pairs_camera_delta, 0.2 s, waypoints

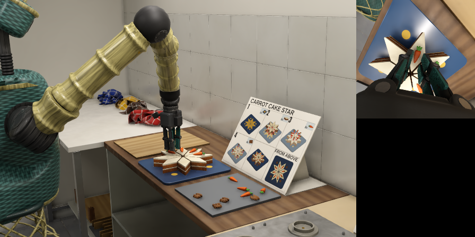R -24 112 1949, 4 97 25, 66 -22 72, 23. Base. Camera 677, -4 -97 -25

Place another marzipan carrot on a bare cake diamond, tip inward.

position x=+31 y=-3 z=-33 rotation rx=+0.1 ry=+2.3 rz=+0.6 grip=+11 | base forward=+0 left=+0 turn_left=+0.0
